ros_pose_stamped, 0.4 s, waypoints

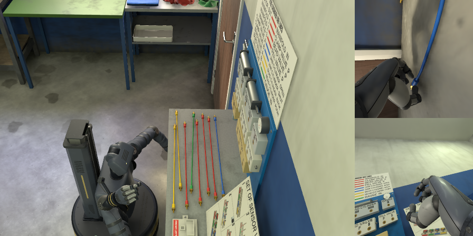R 242 -321 976, 89 35 29, 1 -65 76, 10, tips 17 29 106, 18 65 108, 6 43 74, -10 40 66, -22 40 59. L 481 645 6, 16 65 -74, -97 25 0, 10, tips 17 -29 106, 17 -65 108, 7 -43 74, -10 -41 66, -22 -39 60. Base. Camera 407 -1213 2197, -2 73 -68, 100 4 1
right_pose: {position: {x: 0.2417, y: -0.3206, z: 0.9756}, orientation: {x: 0.476, y: 0.356, z: 0.775, w: 0.215}}
right_gripper: {position: 0.0098}
right_thumb: {thumb_x: 0.0173, thumb_y: 0.0292, thumb_z: 0.1062}
right_index: {index_x: 0.0179, index_y: 0.0650, index_z: 0.1076}
right_middle: {middle_x: 0.0064, middle_y: 0.0431, middle_z: 0.0744}
right_ring: {ring_x: -0.0099, ring_y: 0.0402, ring_z: 0.0658}
right_little: {little_x: -0.0217, little_y: 0.0396, little_z: 0.0592}
left_pose: {position: {x: 0.4812, y: 0.6453, z: 0.0065}, orientation: {x: -0.573, y: 0.737, z: 0.220, w: 0.281}}
left_gripper: {position: 0.0098}
left_thumb: {thumb_x: 0.0173, thumb_y: -0.0295, thumb_z: 0.1063}
left_index: {index_x: 0.0174, index_y: -0.0652, index_z: 0.1083}
left_middle: {middle_x: 0.0066, middle_y: -0.0433, middle_z: 0.0741}
left_ring: {ring_x: -0.0103, ring_y: -0.0407, ring_z: 0.0661}
left_little: {little_x: -0.0217, little_y: -0.0391, little_z: 0.0599}
base: {forward: 0.0000, left: 0.0000, turn_left: 0.000}

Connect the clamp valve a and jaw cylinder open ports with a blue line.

right_pose: {position: {x: 0.2417, y: -0.3207, z: 0.9754}, orientation: {x: 0.476, y: 0.355, z: 0.775, w: 0.215}}
right_gripper: {position: 0.0102}
right_thumb: {thumb_x: 0.0172, thumb_y: 0.0293, thumb_z: 0.1062}
right_index: {index_x: 0.0176, index_y: 0.0656, index_z: 0.1084}
right_middle: {middle_x: 0.0064, middle_y: 0.0432, middle_z: 0.0746}
right_ring: {ring_x: -0.0099, ring_y: 0.0402, ring_z: 0.0657}
right_little: {little_x: -0.0215, little_y: 0.0396, little_z: 0.0592}
left_pose: {position: {x: 0.4808, y: 0.6441, z: -0.0008}, orientation: {x: -0.573, y: 0.737, z: 0.221, w: 0.283}}
left_gripper: {position: 0.0070}
left_thumb: {thumb_x: 0.0172, thumb_y: -0.0325, thumb_z: 0.1063}
left_index: {index_x: 0.0175, index_y: -0.0608, index_z: 0.1080}
left_middle: {middle_x: 0.0066, middle_y: -0.0434, middle_z: 0.0743}
left_ring: {ring_x: -0.0104, ring_y: -0.0407, ring_z: 0.0662}
left_little: {little_x: -0.0214, little_y: -0.0391, little_z: 0.0599}
base: {forward: 0.0000, left: 0.0000, turn_left: -0.001}
